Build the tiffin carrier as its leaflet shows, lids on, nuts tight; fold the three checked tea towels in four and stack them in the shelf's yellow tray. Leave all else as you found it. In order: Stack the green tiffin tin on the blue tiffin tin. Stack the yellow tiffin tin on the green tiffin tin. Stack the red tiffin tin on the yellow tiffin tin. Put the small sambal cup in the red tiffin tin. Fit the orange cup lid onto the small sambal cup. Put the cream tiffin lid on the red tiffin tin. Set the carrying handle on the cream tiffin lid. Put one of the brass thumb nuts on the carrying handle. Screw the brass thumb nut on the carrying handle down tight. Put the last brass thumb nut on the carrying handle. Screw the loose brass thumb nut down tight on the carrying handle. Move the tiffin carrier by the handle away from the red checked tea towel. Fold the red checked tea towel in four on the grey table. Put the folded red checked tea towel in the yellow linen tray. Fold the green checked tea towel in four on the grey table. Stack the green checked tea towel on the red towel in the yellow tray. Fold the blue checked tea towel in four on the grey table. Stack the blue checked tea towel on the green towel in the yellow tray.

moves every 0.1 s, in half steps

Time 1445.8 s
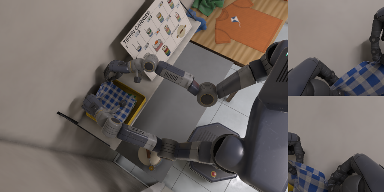C569 R422738361438574475423445532000t516540625i524551625m507551626r490543556l478542551e541743337 L404740336467583545563555445000t516462626i524450626m509449627r490457556l478459551e494760277

R514508493498500494500 L516508495497500495500
R514508493497500492500 L516508495497500495500
R516508495498500494500 L514508493495500496500
R516508492497500495500 L513508494494500494500
R516508492498500494500 L513508494496500493500
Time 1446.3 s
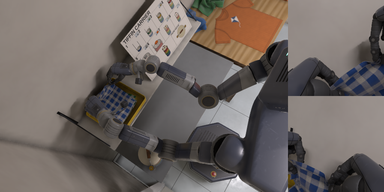C569 R426741359442577473419451533000t516540625i524551625m507551626r490543556l478542551e542744335 L407743334472587541566549443000t516462626i524450626m509449627r490457556l478459551e494760276

R516506495498500494500 L514506493497500495500
R514506496497500495500 L513506494496502498500
R511506495498500497500 L511504498496502498500
R508504497 L509502499
hold
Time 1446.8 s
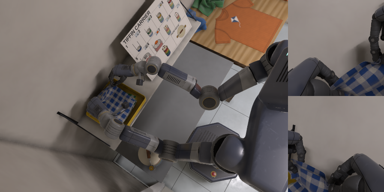C569 R428743357445578472418454534000t516540625i524551625m507551626r490543556l478542551e543745333 L409745333474588539567546441000t516462626i524450626m509449627r490457556l478459551e495761275

L504498499
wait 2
R508498497499500498500 L506498498499500498500
R511500495 L509500496
R514502496499500496500 L513500494498500497500
R517504493498500494500 L516502492
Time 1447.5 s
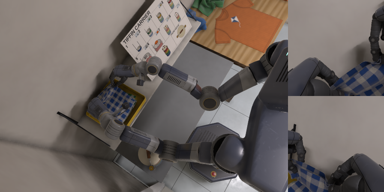C569 R429744356446579471417456534000t516540625i524551625m507551626r490543556l478542551e544745333 L411746332476589539568544441000t516462626i524450626m509449627r490457556l478459551e495761275

R519502490497500495500 L518502491496500498500
R521504488497500495500 L519504490495500496500
R521504488498498494500 L519504490494500494500
R521504491498500494500 L519504490496500493500
R519506490498500494500 L519504490496500493500
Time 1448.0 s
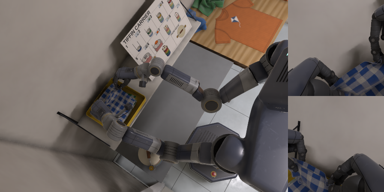C569 R433745353451581469415462535000t516540625i524551625m507551626r490543556l478542551e545746330 L415747329480591535569539439000t516462626i524450626m509449627r490457556l478459551e496762274

R521506488498500494500 L519504490495500496500
R521506488498500494500 L519504490495500496500
R519506490497500495500 L519506490497500495500
R518506491497500495500 L518504491498500497500
R518506491 L516506492498500497500
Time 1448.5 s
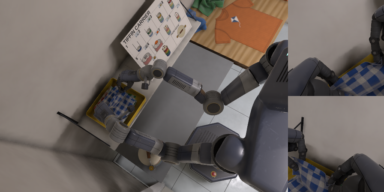C569 R438747350455583467413467536000t516540625i524551625m507551626r490543556l478542551e547748328 L419749326483593532571534438000t516462626i524450626m509449627r490457556l478459551e497764273

R518506491499500496500 L514506493496500498500
R517508493499500496500 L516506495496500498500
R517508493498498497500 L516506492498500497500
R518508491498498497500 L516506492498500497500
R518506491499500496500 L516506492498500497500
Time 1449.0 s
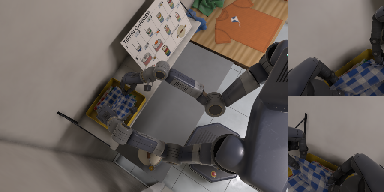C569 R442750347458584466411471536000t516541625i524551625m507551626r490543556l478542551e550750326 L423751324486595529572530438000t516462626i524450626m509449627r490457556l478459551e499765272

R516506492499500496500 L516506492495500496500
R516506492498500497500 L514506493
R514508493498500497500e505500489 L513504494498500497500
R513506494 L511504495
R511502495 L509502496
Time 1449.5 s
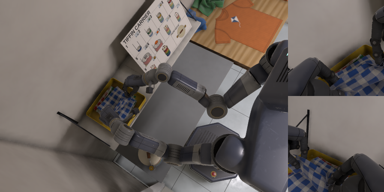C569 R445752345461585465411474536000t516541625i524551625m507551626r490543556l478542551e551751324 L426753321489596527573526437000t516462626i524450626m509449627r490457556l478459551e500766271

hold
hold
hold
hold
R506500501499500498500 L504500499
R509502499 L508502497
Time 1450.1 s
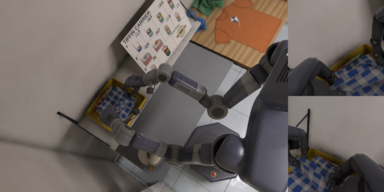C569 R446753344462585465410475537000t516541625i524551625m507551626r490543556l478542551e552752324 L426754321489596527573526437000t516462626i524450626m509449627r490457556l478459551e501767271

R511506495 L509504496499500498500
R514508493 L512506497
R516508495 L512508497
R514510496499500498500 L514510496
R514510496 L511510495497500499500
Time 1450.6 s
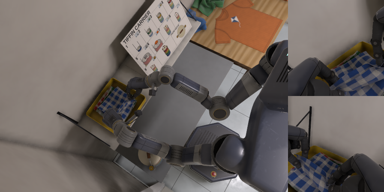C569 R448755343462585464410476537000t516541625i524551625m507551626r490543556l478542551e554754323 L429757320490596526573525437000t516462626i524450626m509449627r490457556l478459551e503768270

R514510496 L511510495
R511510495 L511508498
R512510497501500497500 L511508498
R512510497 L509508496499500498500
R511510498 L508508497
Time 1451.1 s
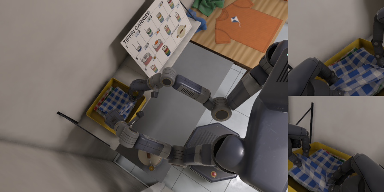C569 R451759341463586464410477537000t516541625i524551625m507551626r490543556l478542551e557756323 L430760319490596525573524436000t516462626i524450626m509449627r490457556l478459551e505770270

R509510499 L508508497
R508508497 L508508497
R509508496499500498500 L508508497499500498500
R511510498 L508508497
R509508499 L507508500
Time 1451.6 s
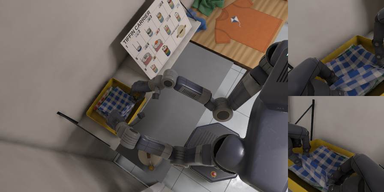C569 R452762340464586464410478537000t516541625i524551625m507551626r490543556l478542551e559758322 L432762318491597524574523436000t516462626i525450626m509449627r490457556l478459551e507771269

R507506500 L507504500
hold
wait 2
L503500501
R504498499t501516493i498493497m499493495r500499502l500499501 Lt501480492i497507497m497509494r500501502l500501501
Rt500506497i499500499m499500498r500499504l501499503 L504498499t500491496i499500499m498502496r500501504l501501503
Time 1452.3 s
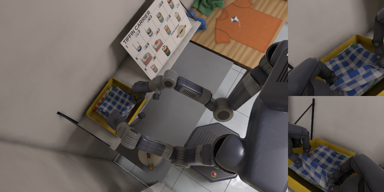C569 R453762340464586464410478537000t516541625i524551625m507551626r490543556l478542551e560759322 L432763318491597524574523436000t516462626i524450626m509449627r490457556l478459551e508772269

Rt499499499i500504500m500504499r500496507l501497506 Lt499499498i499495500m498497498r500502508l501502507
Rt499498500m500504500r500498508l501498507 Lm499496499l500501505
Rt499497500i500503500m500504500 Lt499500499i499496499l500501503
Rt499497500m500503500 Lt500501500m499497500r500500502l500500502
R504498499l500500501 Li500498500m500498500r500500502
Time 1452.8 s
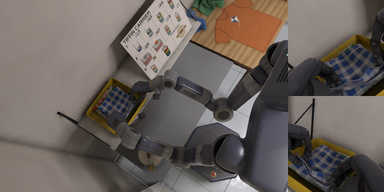C569 R453762340464586464410478537003t515538624i524556625m506556625r490540565l479539559e560759322 L432763318491597524574523436003t515462624i523444625m506444625r490460564l478461557e508772269

Rt500498500i500502500r500500501 L504498499t500502501m500498500
R504496499 Lt500502500l500500502
Rt500498500i500502500m500502500 Lt500503500i500498500m500498500
R504496499 L506496501t500502500
R506496498t500498500i500502500m500503500 L507496500t500503500i500497500m500498500
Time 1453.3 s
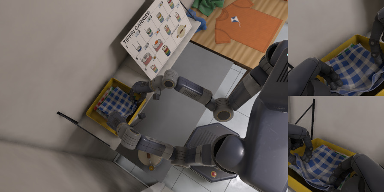C569 R453762340464586464410478537008t515535624i524558625m506559625r490540566l479539559e560759322 L432763317491597524574523436009t515465624i523442625m506441625r490460566l478461560e508772269

hold
Rt500497500i500503500m500503500 Lt500503500i500497500m500497500
R506496501m500502500 L504498499m500498500
R507496500t500496500i500504500m500503500 L506498498t500503500i500497500m500496500
R506496498
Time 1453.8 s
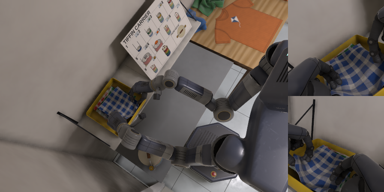C569 R453761340464586464410478537014t515532624i524561625m506562625r490540566l479539559e560759322 L433763317491597524574523436015t515468624i523438625m506438625r490460566l478461560e508772269

R506496498t500497500m500502500 L506496498t500503500i500498500
R506494498i500501500 L506496498m500499500
R507494500i500501500m500501500 L508496497i500499500m500499500
R509494499m500501500 L507496496
R508494497i500501500m500501500 L507494496i500499500m500499500
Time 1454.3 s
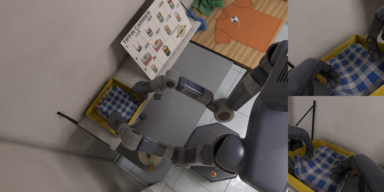C569 R454760339464586464410478537020t515529624i524564625m506564625r490540566l479539559e560759322 L434762316491597524574523436021t515471624i523436625m506435625r490460566l478461560e509772269

R508494497 L508492495
R509494499t500499500m500501500 L508492495
R509494499 L509494496
R509494499i500501500 L509494496t500501500i500499500m500499500
R509494499 L508494495
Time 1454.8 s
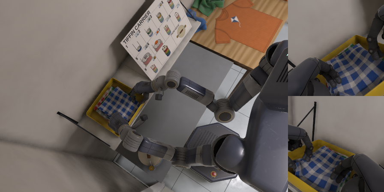C569 R456759338464586464410478537022t514528624i524565625m506566625r490540566l479539559e561759321 L435761315491597524574523436022t515471624i523435625m506435625r490460566l478461560e509772268

R509494499t501499500m500501500 L508494495
R511494498 L508494495
R511494498 L507492493t501501500i500499500
R512492497 L509490492
R512492497t500499500i500501500 L511488491m500499500
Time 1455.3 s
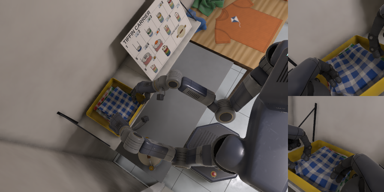C569 R458758338464586464410478537024t515527624i524566625m506567625r490540566l479539559e562759321 L436759313491597524574523436024t515473624i523434625m506434625r490460566l478461560e509772268

R514490496 L512488490501500502500
R515488497499500503500m500501500 L512488490t500501500
R515488497 L513488491
R515490497501500502500t500499500i500501500m500501500 L513486491501500502500t500501500i500499500m500499500
R517486496501500502500 L512484490
